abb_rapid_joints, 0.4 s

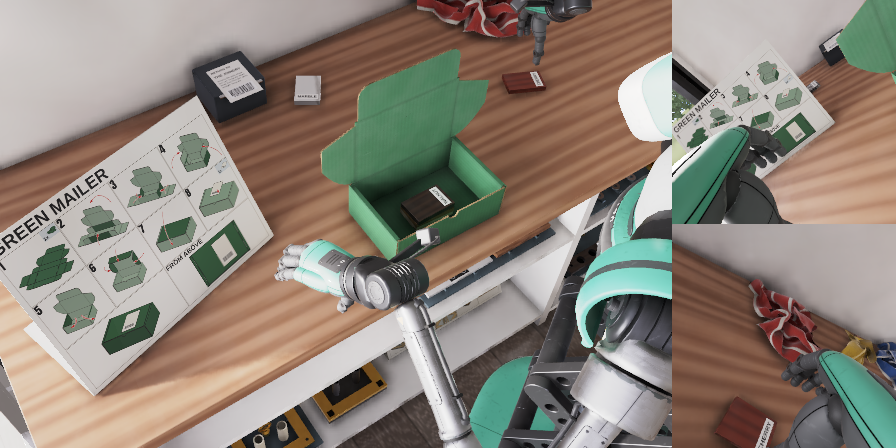R joints 51 108 -57 121 57 -66 85, 390 -524 959, 1 -1 -100, 58 -81 1, 80, tips 15 -1 124, 21 94 125, 5 95 125, -13 95 121, -27 92 108. L joints 16 52 0 131 47 -74 20, 484 248 1008, 24 -5 -97, -94 25 -24, 79, tips 15 0 124, 21 -94 125, 4 -94 125, -12 -95 122, -28 -96 107. Torso joints 261. Base. Camera 177 779 1924, 29 -55 -78, -89 -46 -1
T_ROB_R: MoveAbsJ [50.8,108.5,-57.0,121.5,56.7,-65.7,84.8], vmax, fine, tool0;
T_ROB_R: g_MoveTo 80.0;
T_ROB_R: Set_thumb [15.0,-0.6,124.5];
T_ROB_R: Set_index [20.9,93.9,125.4];
T_ROB_R: Set_middle [4.5,94.8,125.1];
T_ROB_R: Set_ring [-12.7,95.2,121.5];
T_ROB_R: Set_little [-26.9,92.1,108.0];
T_ROB_L: MoveAbsJ [16.4,51.8,-0.2,131.0,47.4,-74.4,19.5], vmax, fine, tool0;
T_ROB_L: g_MoveTo 79.2;
T_ROB_L: Set_thumb [14.7,0.4,124.0];
T_ROB_L: Set_index [20.9,-94.0,125.4];
T_ROB_L: Set_middle [4.4,-93.7,124.8];
T_ROB_L: Set_ring [-12.2,-94.6,121.9];
T_ROB_L: Set_little [-27.5,-96.0,106.6];
Set_torso [260.9];
Set_base [0.0,0.0,0.0];

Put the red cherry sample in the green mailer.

T_ROB_R: MoveAbsJ [46.0,104.4,-63.5,119.4,46.7,-60.3,93.3], vmax, fine, tool0;
T_ROB_R: g_MoveTo 79.6;
T_ROB_R: Set_thumb [15.0,-0.3,124.0];
T_ROB_R: Set_index [21.0,94.1,125.4];
T_ROB_R: Set_middle [4.5,95.0,125.1];
T_ROB_R: Set_ring [-12.8,95.2,121.5];
T_ROB_R: Set_little [-27.8,95.6,106.4];
T_ROB_L: MoveAbsJ [16.3,51.8,0.0,131.1,47.4,-74.4,19.5], vmax, fine, tool0;
T_ROB_L: g_MoveTo 79.6;
T_ROB_L: Set_thumb [14.8,0.7,124.0];
T_ROB_L: Set_index [20.9,-94.1,125.3];
T_ROB_L: Set_middle [4.5,-93.9,124.8];
T_ROB_L: Set_ring [-12.1,-94.8,121.9];
T_ROB_L: Set_little [-27.5,-96.1,106.5];
Set_base [0.1,0.0,0.0];
